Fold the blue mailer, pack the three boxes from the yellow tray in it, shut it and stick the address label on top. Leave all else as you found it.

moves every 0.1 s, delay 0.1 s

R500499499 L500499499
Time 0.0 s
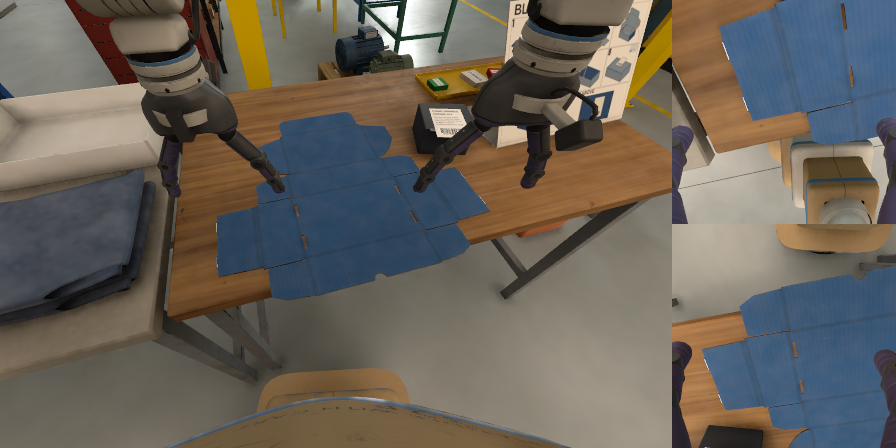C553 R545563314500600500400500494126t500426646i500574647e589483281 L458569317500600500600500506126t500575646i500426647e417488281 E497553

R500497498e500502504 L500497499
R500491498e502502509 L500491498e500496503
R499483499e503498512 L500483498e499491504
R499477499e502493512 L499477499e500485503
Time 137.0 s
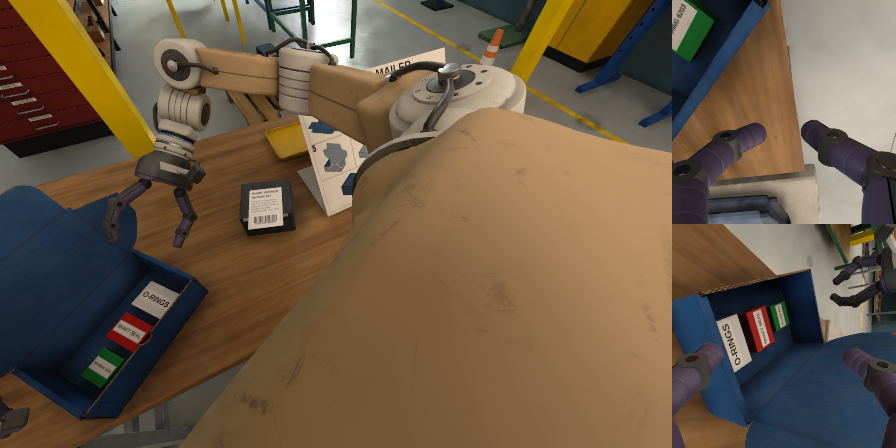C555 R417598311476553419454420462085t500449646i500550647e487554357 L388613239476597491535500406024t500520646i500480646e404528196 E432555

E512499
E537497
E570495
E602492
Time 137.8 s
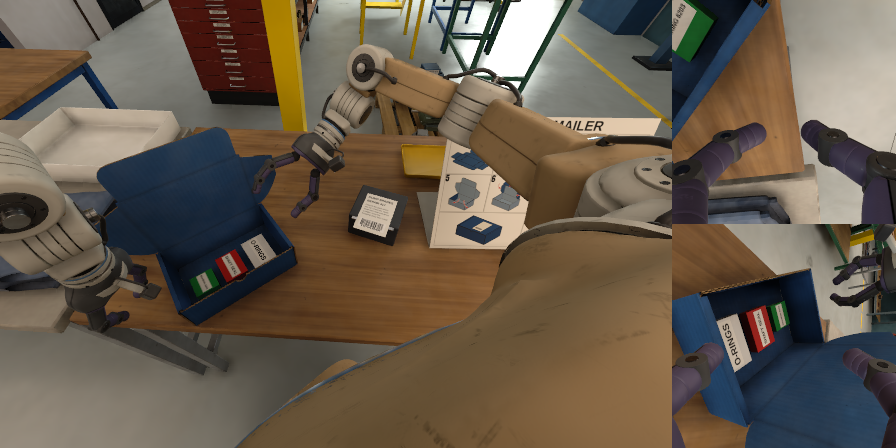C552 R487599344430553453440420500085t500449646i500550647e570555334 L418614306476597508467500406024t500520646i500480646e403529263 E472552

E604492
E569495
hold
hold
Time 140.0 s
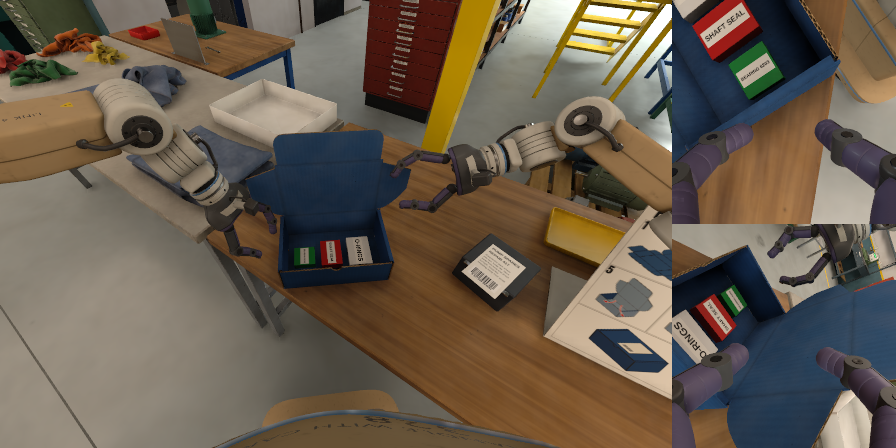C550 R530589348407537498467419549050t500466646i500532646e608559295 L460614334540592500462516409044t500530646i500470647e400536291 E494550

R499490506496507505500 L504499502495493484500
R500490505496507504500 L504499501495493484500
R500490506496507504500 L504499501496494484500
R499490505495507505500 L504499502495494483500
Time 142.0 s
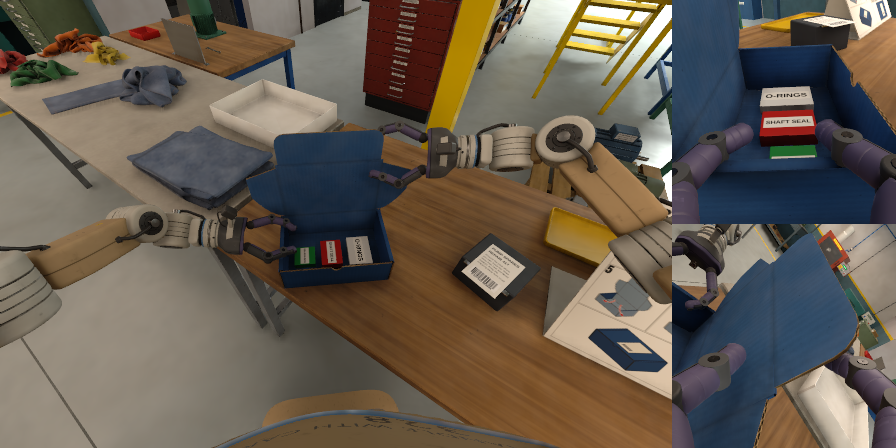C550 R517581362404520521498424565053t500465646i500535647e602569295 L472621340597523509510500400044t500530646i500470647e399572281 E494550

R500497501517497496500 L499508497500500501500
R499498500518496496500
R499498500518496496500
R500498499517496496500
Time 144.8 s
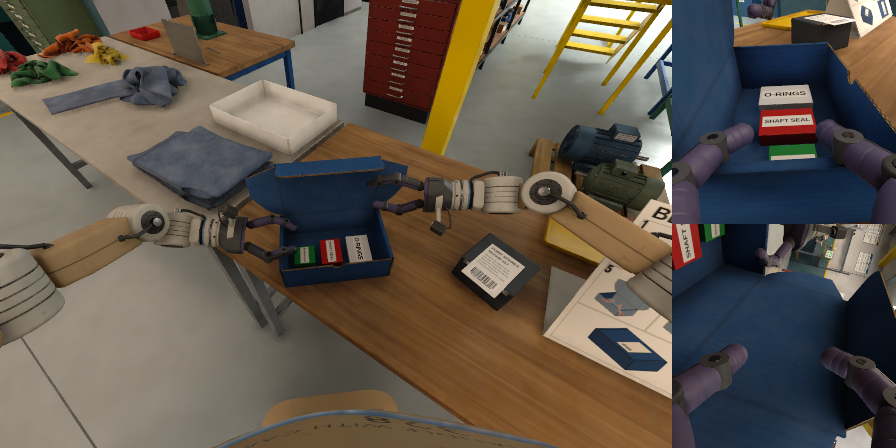C550 R519598353404520521476405481056t500465646i500537647e609574287 L472621340597524509510500400044t500531646i500471646e400572282 E494550

R501488500517496496500
R506488499515497496500i500499500
R512487497513497497500i500499500
R524488494508498498500
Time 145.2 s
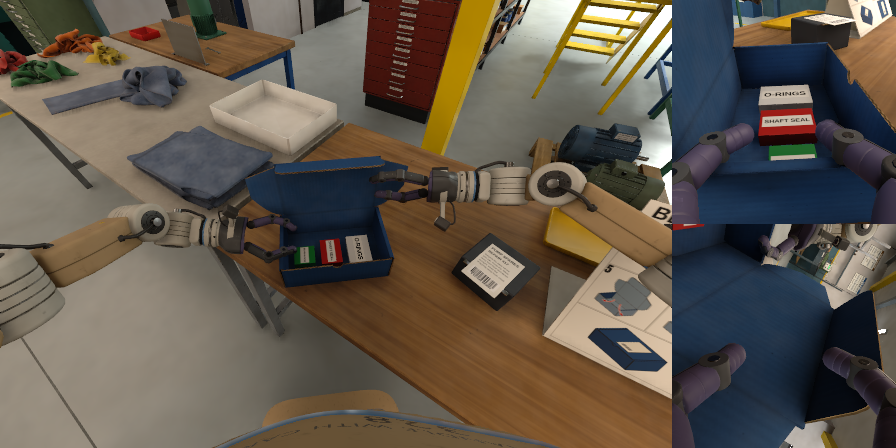C550 R522593354404520521472414458055t500464646i500536647e612571286 L472621340597524509510499400044t500531646i500471646e400572282 E494550

R533490492504499499500 Li500500501
R523494494
R507497497 Lt500500501
R499498499
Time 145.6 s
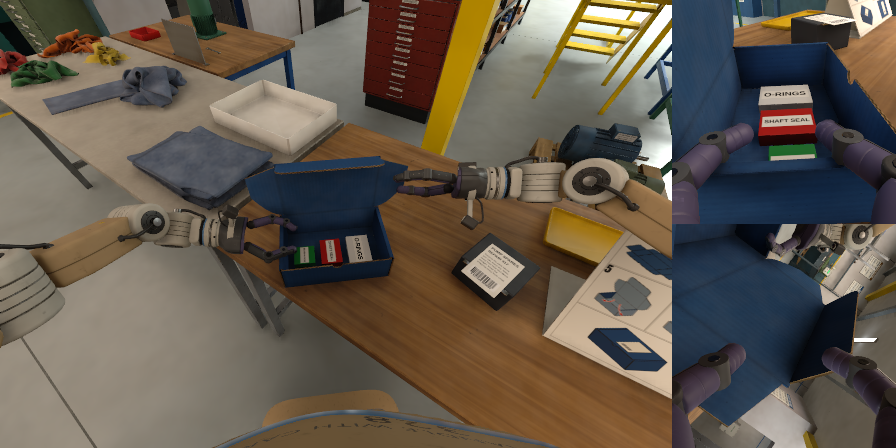C550 R532590352404520521472417453054t500464646i500535647e617567282 L472621340597524509510500400044t500530646i500470647e399572282 E494550

hold
hold
hold
hold
R499500500
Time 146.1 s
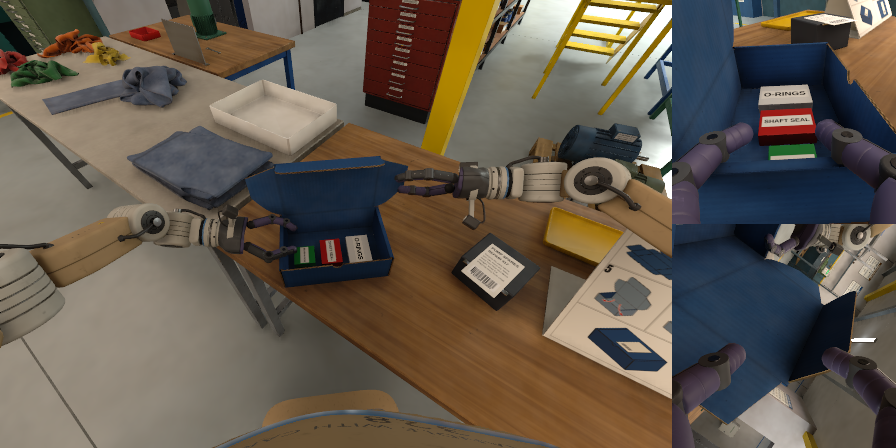C550 R532590352404520521472417453054t500464646i500535647e618567282 L472621340597524509510499400044t500531646i500470647e400572282 E494550

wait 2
Li500500499
Lt500500499
Re502495501
Re504490502
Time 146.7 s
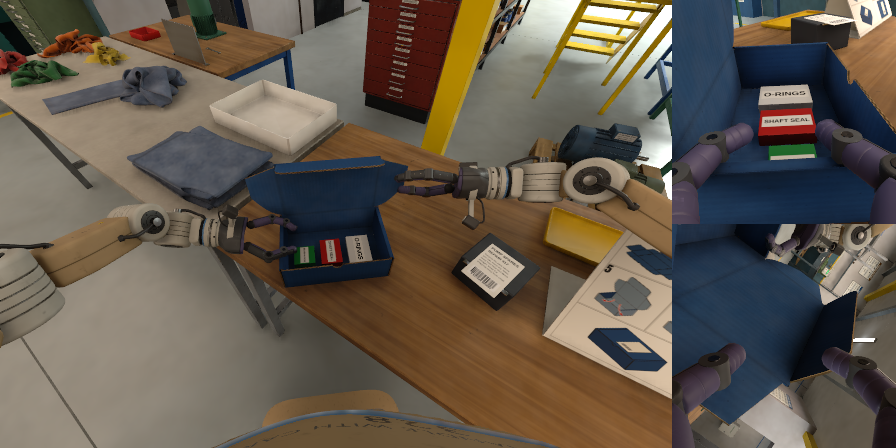C550 R532591352404520521472416453054t500464646i500535647e618567283 L472621340597524509510499400044t500530646i500470646e400572282 E494550

Re504489502
Re504489501
R500496500497501501500t500501500i500499500 Lt500501501
R504491503490504503500 Li500500501
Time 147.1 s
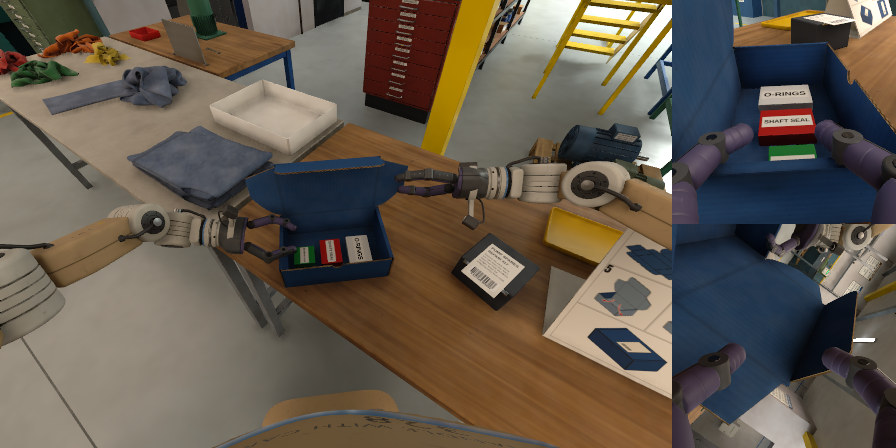C550 R532590352404520521472416453054t500464646i500535647e620563283 L472621340597524509510500400043t500530645i500470646e400572282 E494550

R507487506485506504500
R508486506482507505500i500499500
R507485506482507505500e503495499
R507485506483507504500e503494500
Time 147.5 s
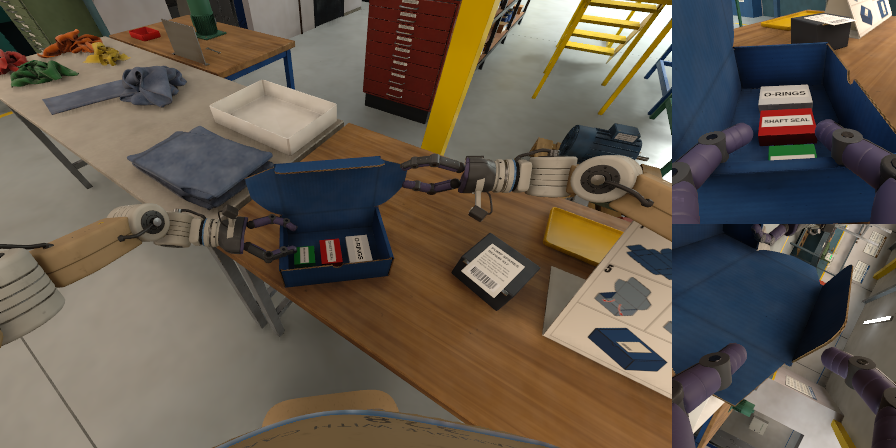C550 R535586354405519524474407472053t500465646i500535647e621562282 L472621340597524509510499400044t500531646i500470647e400572282 E494550

R507486507483506504500e502494499
R507488506483506505500
R506491507483507505500
R504497507483507504500
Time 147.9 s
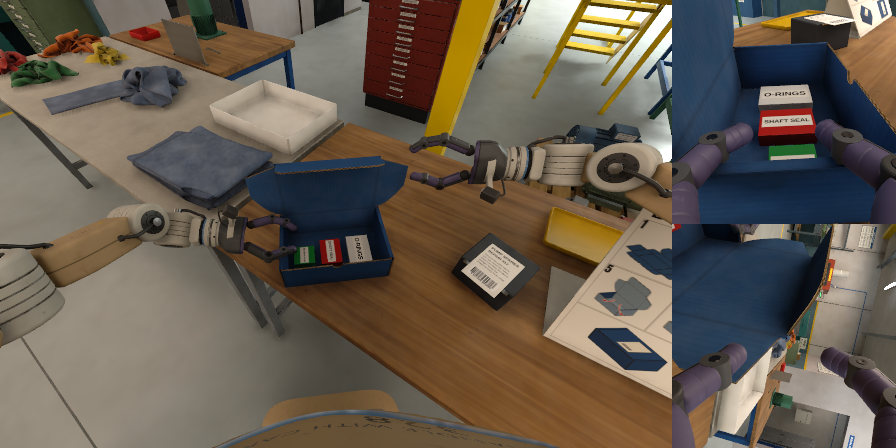C550 R539581358406520529480402503052t500465646i500534647e622559282 L472621340597524509510499400044t500531646i500470647e400572282 E494550

R503501507483506504500
R502502507483506504500
R502502507482506504500
R502502508483506504500
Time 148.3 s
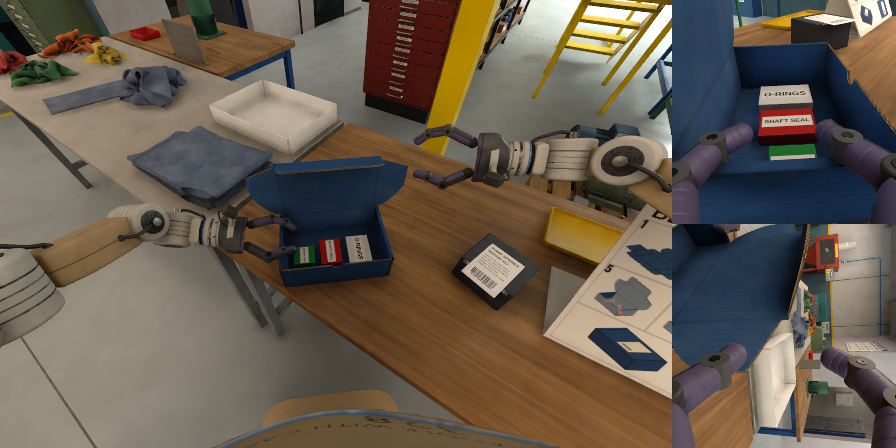C550 R540581361408522532487405527052t500465646i500534647e621560283 L472621340597524509510499400044t500531646i500470647e400572282 E494550

R502502508483506504500
R502503507483506504500
R502502507483506504500
R502502507482506504500
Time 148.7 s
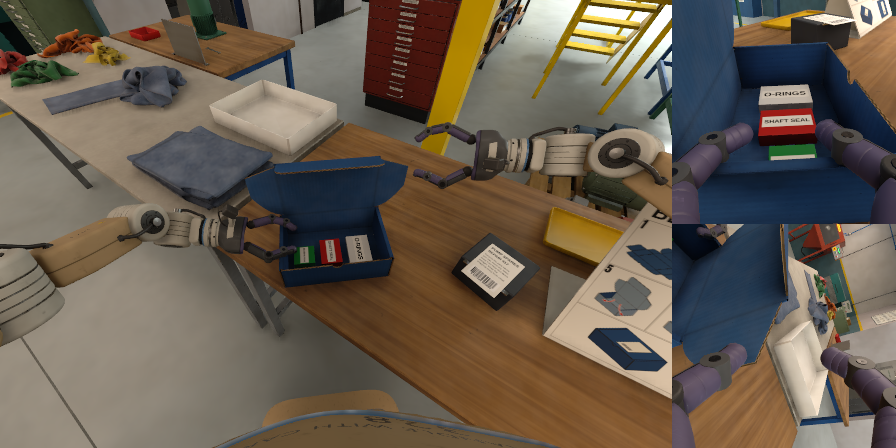C550 R542583365409525534496414551052t500465646i500534647e619561285 L472621340597524509510499400044t500531646i500470647e400572282 E494550

R502502508482506503500
R502502508483506503500
R503502507483507504500 Li500501499
R502502507483507504500
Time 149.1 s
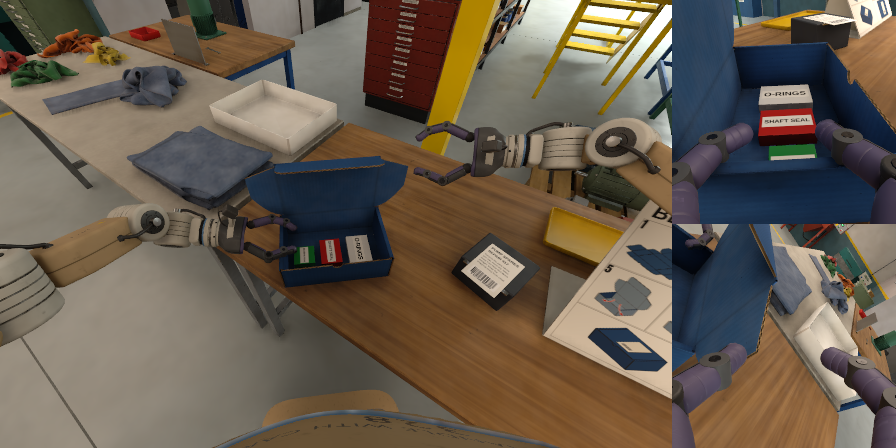C550 R543585369411529535507433574052t500465646i500534647e616560288 L472621340597524509510499400044t500531646i500470647e400572282 E494550

R502504508482506504500
R502507509483506504500
R501512510483506505500
R501517511483506505500 Li500500501
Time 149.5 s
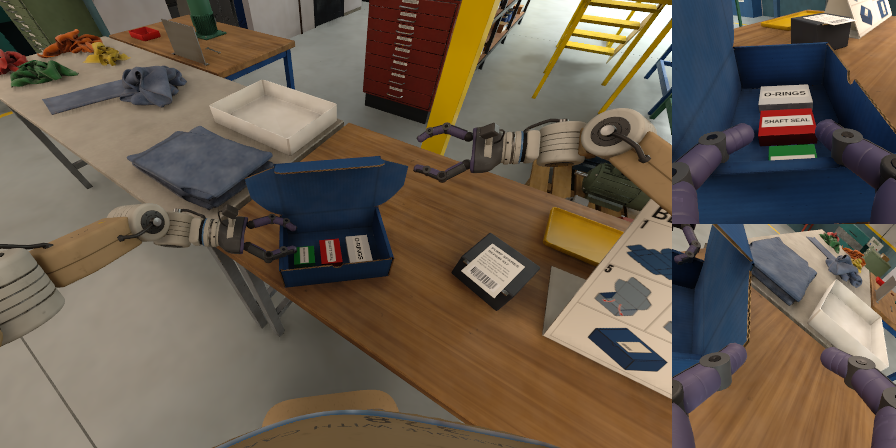C550 R545588373412532535519456588052t500465646i500534647e611560293 L472621340597524509510499400043t500531646i500471646e400572282 E494550

R501519512484506505500
R500521513483506506500
R499521512483506506500e471492520
R497521512484506505500e466492521
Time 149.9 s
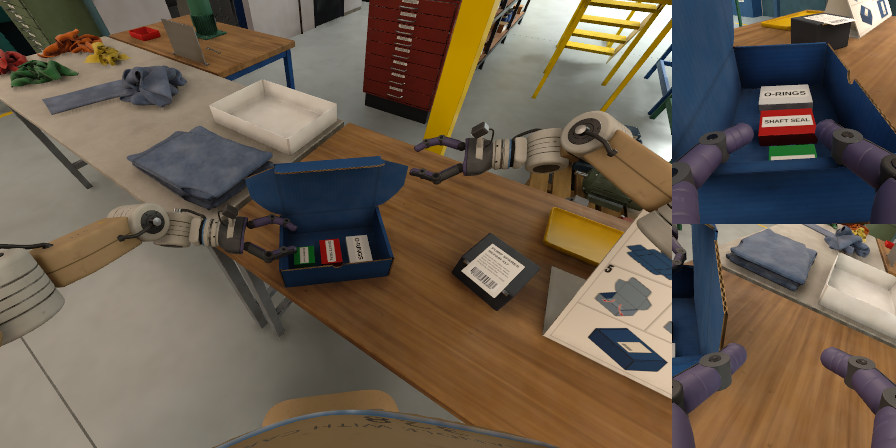C550 R545597379412533534529482594052t500465646i500534647e601558301 L472621340597524509510500400044t500531646i500470647e399572282 E494550

R494516507488505504500e470496516
R484509499492503502500e484504506
R480505487495500501500
R484502472498496500500 Li500499500
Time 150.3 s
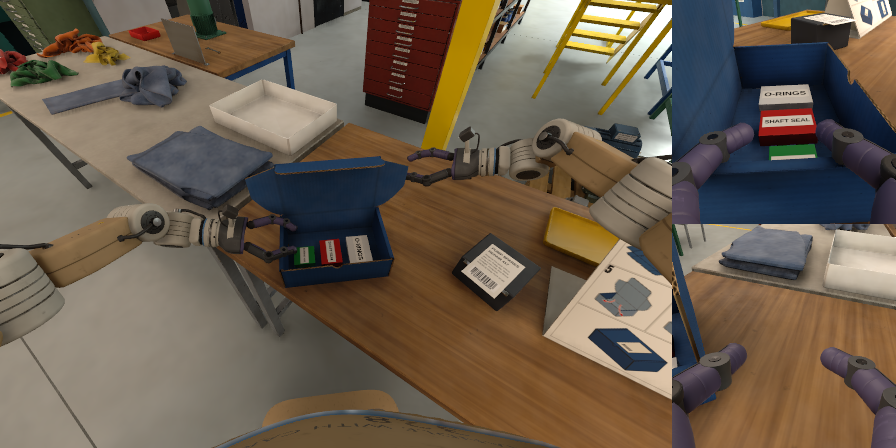C550 R542603381412534533535498594052t500465646i500534647e593557304 L472621340597524509510500400044t500531646i500470647e400572281 E494550

R489499463500493500500
R487498462501491500500t500499500
R481498467500491500500t500498500
R475498477500491500500
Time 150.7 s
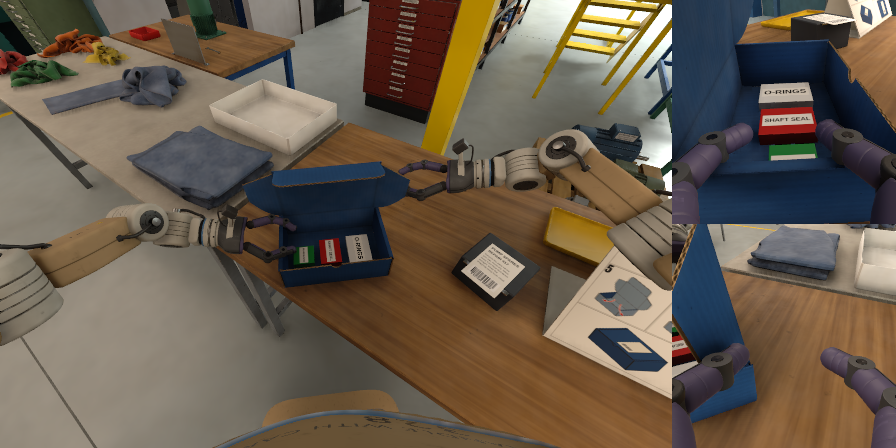C550 R536604368409534525526500596050t500467646i500534647e601566296 L471621340597524509510500400044t500531646i500470647e399572281 E494550

R471498486500492500500t500497500
R469498495500494500500t500495501
R474499500500496500500t500504501i500495500
R482499502 Lt500500499
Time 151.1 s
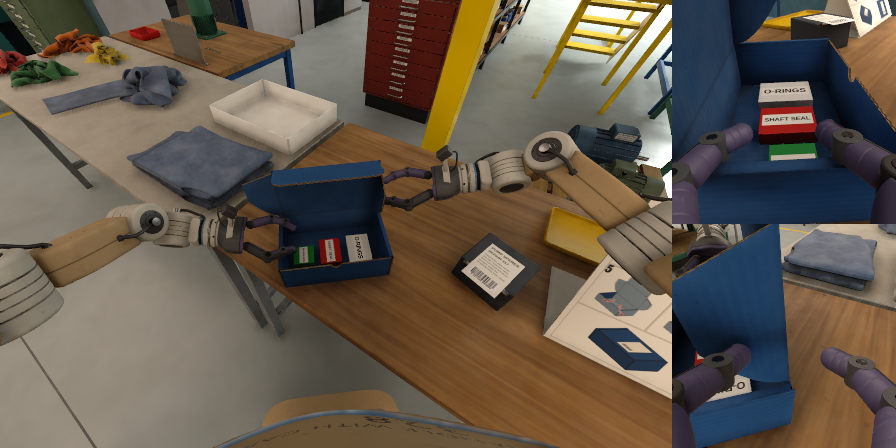C550 R524604362407534514515500599050t500467646i500534647e596567299 L472621340597524509510499400044t500531646i500470647e399572281 E494550

R489499502t500505500i500495500
R490498501t500505500i500495500
R491498501t500505500i500495500 Lt500500501
R492499500t500505500i500495500 Li500501500
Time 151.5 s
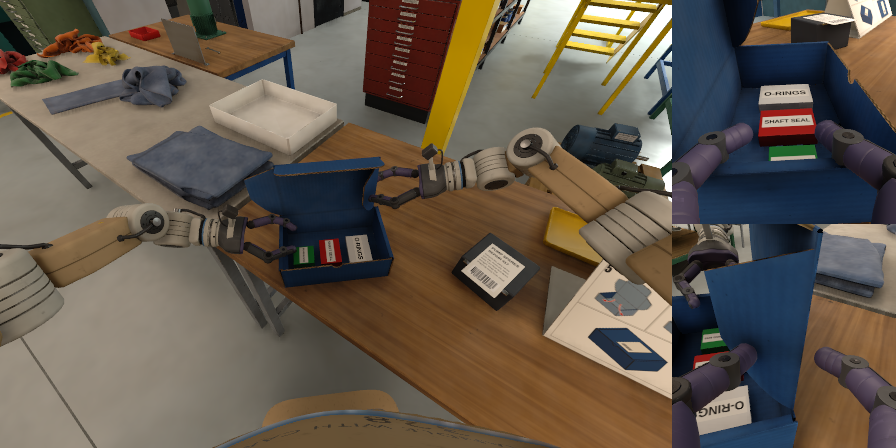C550 R519604363407534513513500599037t500474646i500528647e593567300 L472621340597524509510500400044t500530645i500470647e399572281 E494550

R491499500t500505500i500495500
R491499500t500499500i500495500
R491498500i500495500
R492499500i500495500
